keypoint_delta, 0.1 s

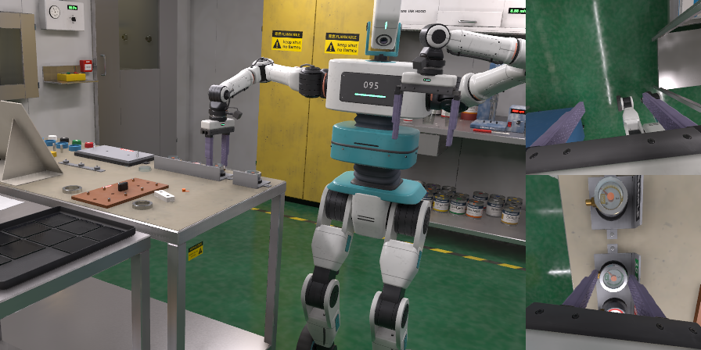R -147 467 1897, 0 100 -1, -64 -1 -77, 67. L 429 241 1375, 0 100 0, -88 0 47, 128. Base. Camera 512, 1 25 97, 100 -5 0

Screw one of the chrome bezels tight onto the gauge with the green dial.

R500500500466500517533500483 L500500500
